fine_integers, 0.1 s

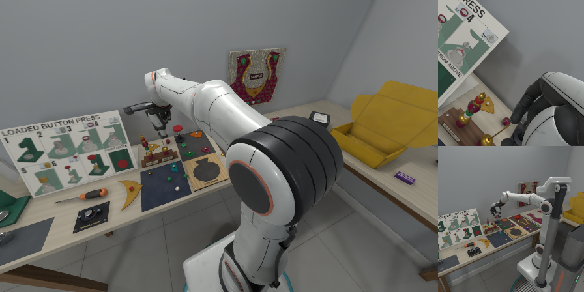R 631 112 188, 4 1 -100, 98 17 4, 14, tips 25 41 155, 24 92 157, 9 62 105, -14 57 94, -30 55 85. Base. Camera 16 118 595, 67 -34 -66, -45 -89 0
63088,11229,18757,20009,23881,553,1420,2452,4132,15500,2443,9213,15667,858,6151,10493,-1403,5738,9368,-2995,5537,8461,0,0,0

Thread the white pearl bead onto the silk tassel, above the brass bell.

59827,11366,18532,22471,21572,337,1342,2486,4121,15496,2433,9053,15656,830,6197,10425,-1412,5740,9390,-2983,5564,8464,3,-2,-1
